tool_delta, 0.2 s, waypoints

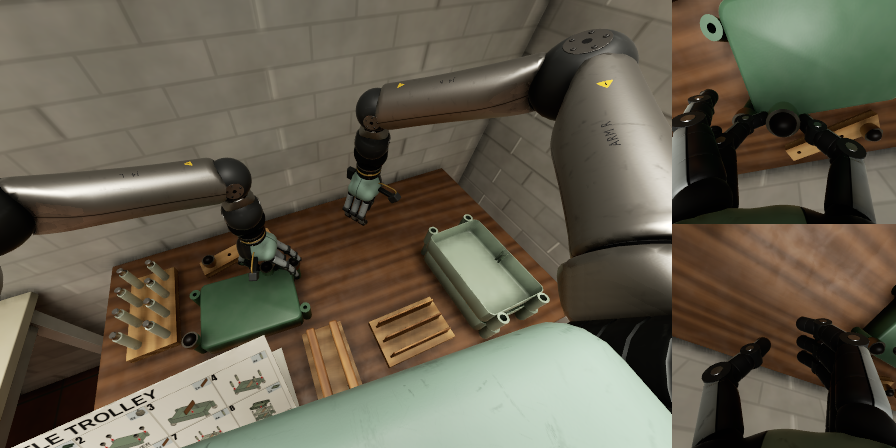R 77 563 485, -1 100 1, -61 0 -79, 30, tips 0 -25 145, 23 23 146, 0 23 146, -23 23 146. L -186 620 337, -1 100 1, -100 -1 -5, 30, tips 0 24 144, 23 -79 144, 0 -24 146, -23 -83 143. Base. Camera 756, 0 79 61, 100 0 0

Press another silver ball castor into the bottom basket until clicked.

R500501501500501500501t500500500i500500500m500500500r500500500 L532456495500500500486t500460476i500502501m500557456r500503502 B500500500
